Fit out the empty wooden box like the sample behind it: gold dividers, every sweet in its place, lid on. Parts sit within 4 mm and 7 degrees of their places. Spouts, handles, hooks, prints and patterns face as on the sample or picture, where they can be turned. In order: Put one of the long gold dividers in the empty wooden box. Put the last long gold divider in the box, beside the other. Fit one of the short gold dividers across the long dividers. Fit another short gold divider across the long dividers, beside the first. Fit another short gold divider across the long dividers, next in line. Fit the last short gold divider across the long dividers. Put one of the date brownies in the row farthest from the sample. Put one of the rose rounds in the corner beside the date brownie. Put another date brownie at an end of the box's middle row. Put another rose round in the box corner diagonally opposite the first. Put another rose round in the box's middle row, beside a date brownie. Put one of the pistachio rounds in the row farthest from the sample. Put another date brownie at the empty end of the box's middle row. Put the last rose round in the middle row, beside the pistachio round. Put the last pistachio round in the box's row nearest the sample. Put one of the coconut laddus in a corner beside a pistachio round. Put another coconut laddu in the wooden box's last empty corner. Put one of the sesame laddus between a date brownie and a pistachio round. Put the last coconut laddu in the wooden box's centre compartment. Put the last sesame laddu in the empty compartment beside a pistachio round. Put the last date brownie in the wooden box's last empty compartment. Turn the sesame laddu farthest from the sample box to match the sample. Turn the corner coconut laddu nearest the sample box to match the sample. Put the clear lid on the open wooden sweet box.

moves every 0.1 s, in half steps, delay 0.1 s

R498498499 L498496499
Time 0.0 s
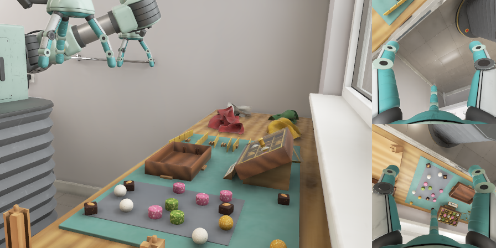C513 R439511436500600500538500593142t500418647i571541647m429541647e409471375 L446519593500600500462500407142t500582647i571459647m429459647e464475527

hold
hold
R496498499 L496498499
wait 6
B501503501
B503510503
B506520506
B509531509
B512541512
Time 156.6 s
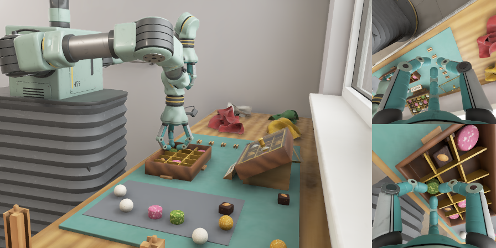C513 R492585525500600500520500402027t500476632i518509633m482509632e478498462 L500540597500600500531500595015t500515647i514492647m487492647e470502656

R498498499
hold
hold
Rm499501500
R497496497t500497500i503502499m497502500
R500486487500502500500t500495500i504503499m495503500
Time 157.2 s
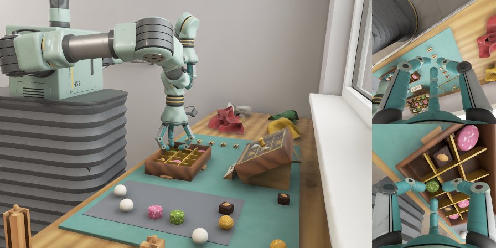C513 R492585525500600500520500402037t500473632i523513633m477513632e478498462 L501540597500600500531500595015t500515647i514492647m487492647e470502656

R505476474500506500500
R514472450500512500500
R522478425500518500500
R531486399500524500500
R538492380500528500500
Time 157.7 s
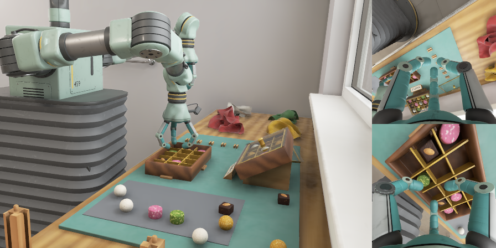C513 R495582516500600500513500401047t500468632i527515632m473516632e475495452 L500540597500600499531500595015t500515647i514492647m487492647e470502656

R541496371500530500500
R543498369500530500500
R541498371499530498500
R541498371499530498500
R541498369498530501500
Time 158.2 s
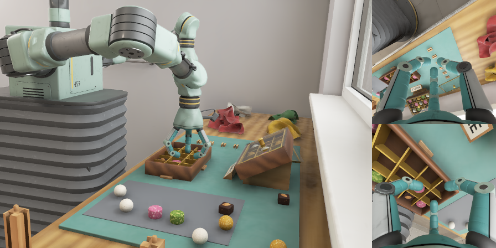C513 R505581489500600500490500400047t500468632i527515632m473516632e467495433 L501540597500600500531500595015t500515647i514492647m487492647e470502656

R543498369498532501500
R541498369500532500500
R541498369500530500500
R541498369499530498500
R541498371499530498500
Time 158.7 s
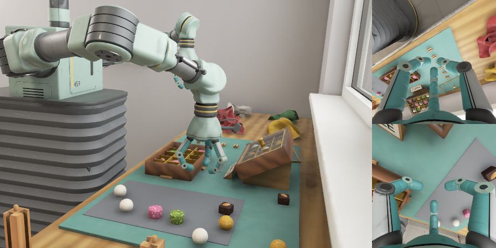C513 R515581460500600500467500405047t500468632i527515632m473516632e460497422 L501540597501600500531500595015t500515647i514492647m487492647e470502656

R539498378498528499500
R536498387498526501500
R529498408500522500500
R521500429500516500500
R512508457499510498500
